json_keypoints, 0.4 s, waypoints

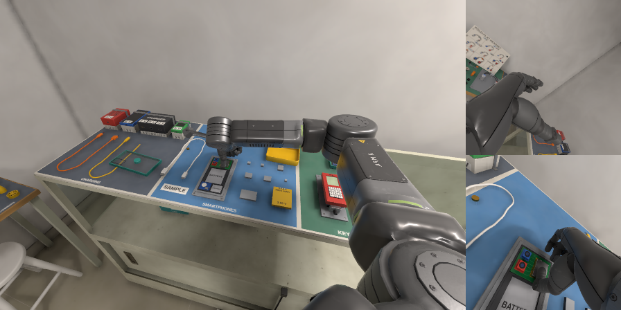R 532 -304 13, 4 -2 -100, 70 -72 4, 20, tips 16 23 104, 16 73 108, 7 44 74, -10 40 66, -21 39 59. L 408 407 377, 80 -60 0, -59 -80 -5, 96, tips 15 12 123, 21 -106 124, 4 -106 125, -13 -107 122, -28 -104 102. Base. Head -32 39. Camera 59 -40 470, 67 -41 -62, -52 -85 0
{"right": {"points": [527.3, -301.0, 132.8, 518.2, -289.4, 12.0, 546.1, -318.1, 13.8], "thumb": [16.0, 23.0, 104.3], "index": [16.5, 72.6, 108.1], "middle": [6.5, 43.6, 74.3], "ring": [-9.6, 39.9, 65.7], "little": [-21.4, 38.9, 59.2]}, "left": {"points": [311.2, 478.7, 376.8, 373.1, 360.7, 373.9, 442.1, 453.8, 379.2], "thumb": [15.0, 12.0, 123.1], "index": [21.1, -105.7, 124.2], "middle": [4.0, -106.2, 125.3], "ring": [-12.6, -106.9, 121.5], "little": [-28.2, -104.4, 102.2]}, "base": [0.0, 0.0, 0.000], "head": [-0.551, 0.675]}

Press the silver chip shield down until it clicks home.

{"right": {"points": [528.1, -303.0, 134.3, 516.3, -290.9, 13.1, 549.4, -324.9, 15.9], "thumb": [19.4, 15.3, 110.8], "index": [16.2, 72.5, 108.1], "middle": [6.6, 43.6, 74.4], "ring": [-9.7, 39.2, 65.1], "little": [-21.2, 38.7, 58.6]}, "left": {"points": [315.3, 476.8, 376.8, 377.2, 358.9, 373.5, 446.2, 452.0, 378.9]}, "base": [0.2, -0.1, 0.000], "head": [-0.550, 0.675]}
